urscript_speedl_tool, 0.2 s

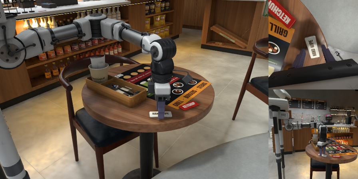R 83 412 633, 0 100 0, -2 0 -100, 52. Camera 737, -1 46 89, 100 2 0

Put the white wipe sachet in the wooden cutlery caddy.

speedl(in_tool([0.000, 0.002, 0.027, 0.00, 0.00, 0.00]), a=5)
rq_move(135)
